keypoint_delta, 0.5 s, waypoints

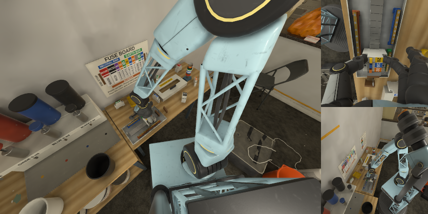R -105 682 355, -2 100 4, -65 -4 76, 37, tips 0 -29 174, 30 95 177, 0 31 176, -30 94 177. Camera 757, 0 83 55, 100 0 0

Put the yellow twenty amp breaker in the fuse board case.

R500496501492499508511501486t500537484i500500500m500445471r500500500
